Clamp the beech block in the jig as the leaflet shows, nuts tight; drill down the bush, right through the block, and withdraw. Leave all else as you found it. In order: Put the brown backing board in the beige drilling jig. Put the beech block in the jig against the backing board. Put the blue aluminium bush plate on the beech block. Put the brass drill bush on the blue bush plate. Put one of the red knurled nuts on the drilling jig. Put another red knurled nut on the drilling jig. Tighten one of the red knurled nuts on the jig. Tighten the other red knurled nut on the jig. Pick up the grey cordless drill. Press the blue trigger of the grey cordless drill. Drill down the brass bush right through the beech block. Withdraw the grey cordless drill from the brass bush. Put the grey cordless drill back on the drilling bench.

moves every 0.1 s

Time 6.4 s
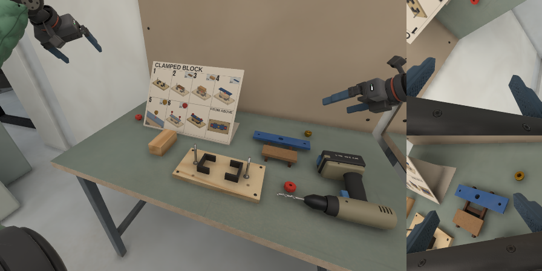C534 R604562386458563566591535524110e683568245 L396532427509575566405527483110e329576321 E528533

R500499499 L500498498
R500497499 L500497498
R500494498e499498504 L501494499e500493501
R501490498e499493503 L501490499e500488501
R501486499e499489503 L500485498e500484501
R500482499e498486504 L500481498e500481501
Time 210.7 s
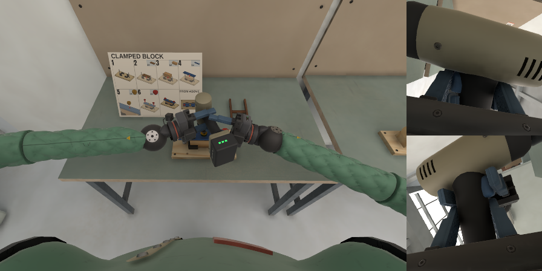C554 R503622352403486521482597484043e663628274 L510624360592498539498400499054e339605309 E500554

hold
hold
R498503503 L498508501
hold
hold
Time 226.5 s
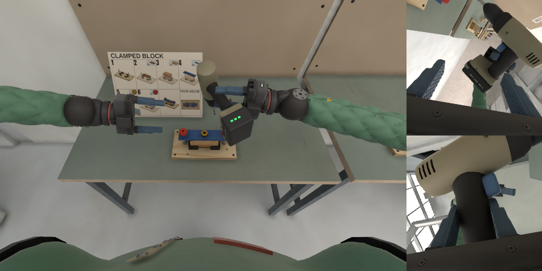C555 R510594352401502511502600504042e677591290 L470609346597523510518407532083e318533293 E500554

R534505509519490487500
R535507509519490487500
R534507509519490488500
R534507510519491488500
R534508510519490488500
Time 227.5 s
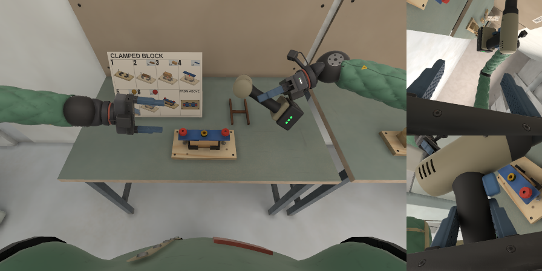C555 R545607362412545484521566572042e684574283 L470608345597523510519407532083e317533293 E500554

R533515509517484492500
R532516509516483492500
R530517509515483492500
R530518509515482493500
R530519508514481493500e494501513
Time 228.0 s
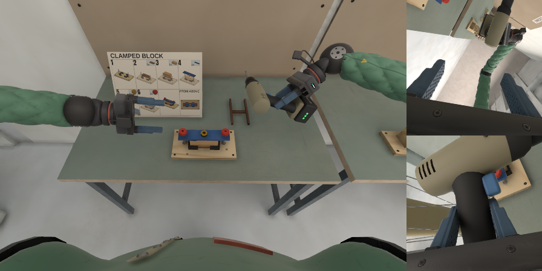C555 R562618367428563471501542591042e683574285 L470608345597523510519407532083e317533292 E500554

R529519507514481493500
R527518507513481495500
R527520507512479495500
R526520507511478495500
R524520506510478496500
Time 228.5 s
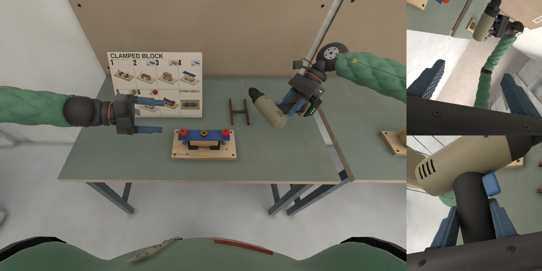C555 R576630370449577461467525591042e681576290 L470608345597523510519407532083e317533292 E500554

R522520506509478497500
R521520505508478497500
R520520504507477497500
R519520504506476497500e488507519
R518519504504477498500e488506519
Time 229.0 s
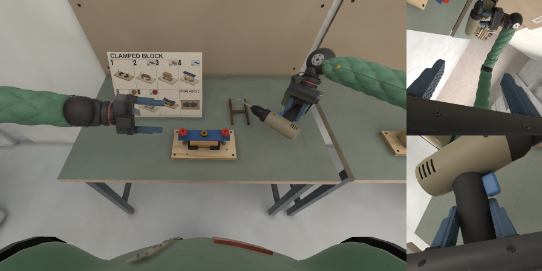C555 R587643373473584453432518571042e676579297 L470608345597523510519407532083e317533292 E500554

R516519504503477498500e488507518
R515520504503477498500e488509516
R515520504503478499500e488510515
R513519503503480499500e490508513
R512519503503480499500e490507513
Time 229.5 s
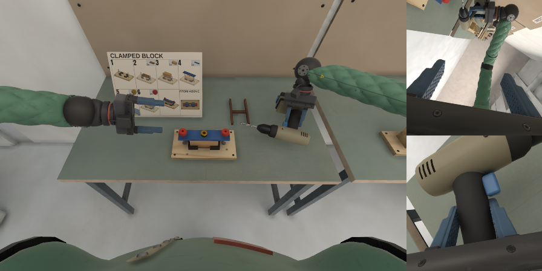C555 R595656375498587451410519539042e672582302 L470608345597523510519407532083e317533292 E500554

R511520503502481499500e489509513
R509521502501483499500e489510512
R506524501500486500500e488511513
R503525501499488500500e487512513
R501523500499491500500e487513512
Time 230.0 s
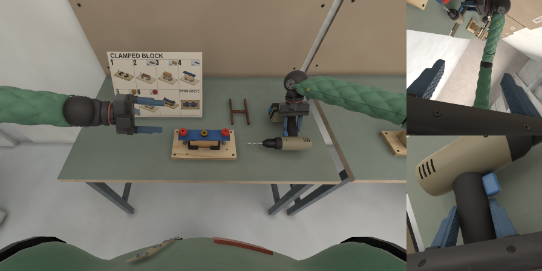C555 R598671376514587453403522512042e668586307 L470608345597523510519407532083e317533292 E500554

R501519499499493500500e489511510
R500511499e491509508
R499505499e493507506
R499500499e494504506
Re496503504
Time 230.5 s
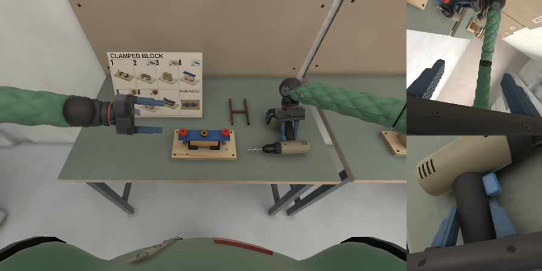C555 R599677376517586452403523507042e666590309 L470609345597523510519407532083e317533292 E500554

hold
hold
R500495500500500501500
hold
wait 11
R500498499500500500526
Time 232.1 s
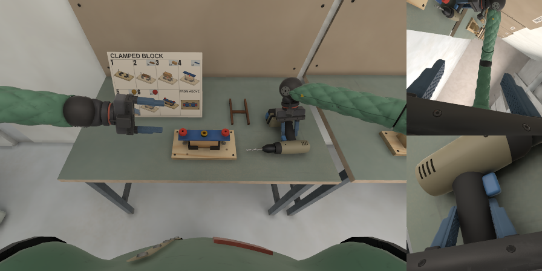C555 R599677376517586452403523507042e666590309 L470608345597523510519407532083e317533292 E500554

hold
hold
hold
R499498499
R499493501501500501500
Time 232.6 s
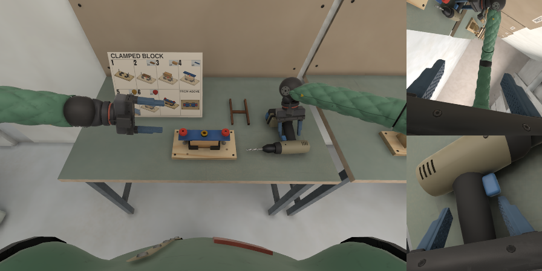C555 R599677376517586452403523507068e666590309 L470609345597523510519407532083e317533293 E500554

R498485503
R498475505
R497468507500500500506
R497463508
R497460509500500500521e497483512
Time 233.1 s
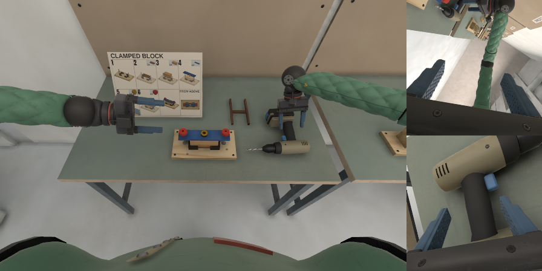C555 R597663380516587453403522508074e667585310 L470609345597523510519407532083e317533293 E500554

R497458509e497475515
R496456510500500500515e496470517
R496458509e495470517
R497464508499500500505e495472515
R499475505e495482511
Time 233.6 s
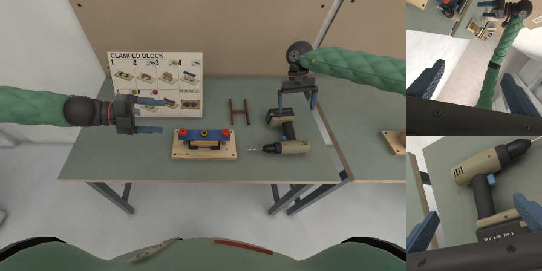C555 R596643385516587453403522507109e667569316 L470608345597523510519407532083e317533292 E500554

R499484503e495488509
R500492500e495493508
hold
hold
R500499499
hold
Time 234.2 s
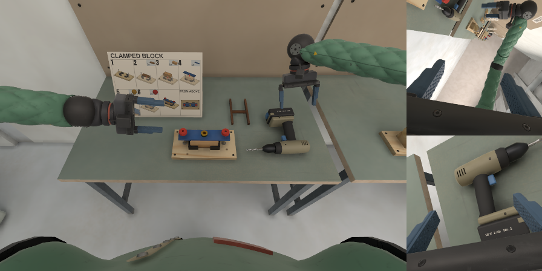C555 R596639386516586452403522507109e667565317 L470608345597523510519407532083e317533292 E500554

hold
hold
R500499500
hold
R500499499
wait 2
